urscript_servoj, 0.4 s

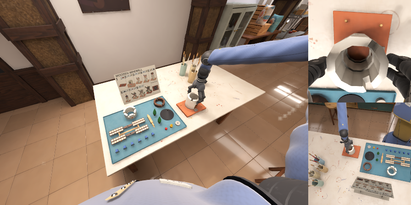R joints 107 47 -126 97 -66 8 -66, 781 -400 132, -1 0 -100, -92 -40 1, 109, tips 0 -70 176, 15 61 178, -15 61 178. Torso joints 727. Base. Head -3 47. Camera 137 -11 782, 68 -3 -74, -5 -100 0
servoj([1.8608, 0.8272, -2.2015, 1.6902, -1.1448, 0.1415, -1.1532])
rq_move(73)
set_thumb([0.000, -0.070, 0.176])
set_index([0.015, 0.061, 0.178])
set_middle([-0.015, 0.061, 0.178])
set_torso([0.727])
set_base([0.000, 0.000, 0.0000])
set_head([-0.0475, 0.8213])

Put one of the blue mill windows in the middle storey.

servoj([1.8596, 0.8274, -2.2014, 1.6902, -1.1436, 0.1404, -1.1533])
rq_move(47)
set_thumb([0.000, -0.074, 0.176])
set_index([0.015, 0.072, 0.178])
set_middle([-0.015, 0.072, 0.178])
set_head([-0.0449, 0.8211])
